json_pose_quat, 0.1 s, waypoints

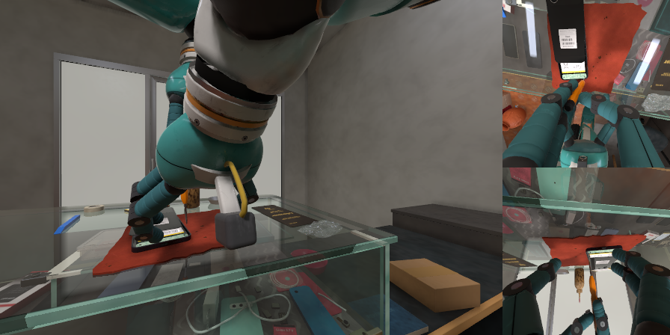R 420 -52 46, 71 9 -69, -12 99 1, 75, tips 0 -46 146, 12 46 146, -12 45 146. L 471 -50 119, -1 7 -100, 7 -100 -7, 0, tips 0 -2 136, 12 -21 157, -12 -16 157. Base. Head -22 0. Camera 192 -35 112, 92 -38 0, -38 -92 0
{"right": {"position": [0.420, -0.052, 0.046], "rotation": [0.390, -0.053, 0.919, 0.025], "gripper": 0.075, "thumb": [0.000, -0.046, 0.146], "index": [0.012, 0.046, 0.146], "middle": [-0.012, 0.045, 0.146]}, "left": {"position": [0.471, -0.050, 0.119], "rotation": [0.036, -0.999, -0.034, 0.004], "gripper": 0.000, "thumb": [0.000, -0.002, 0.136], "index": [0.012, -0.021, 0.157], "middle": [-0.012, -0.016, 0.157]}, "base": [0.000, 0.000, 0.000], "head": [-0.391, 0.001]}

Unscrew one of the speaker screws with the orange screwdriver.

{"right": {"gripper": 0.074, "index": [0.012, 0.045, 0.146]}, "left": {"position": [0.466, -0.048, 0.117], "rotation": [0.036, -0.979, 0.199, -0.002], "gripper": 0.001, "thumb": [0.000, -0.007, 0.136], "index": [0.011, -0.019, 0.156], "middle": [-0.011, -0.015, 0.157]}, "head": [-0.391, -0.009]}
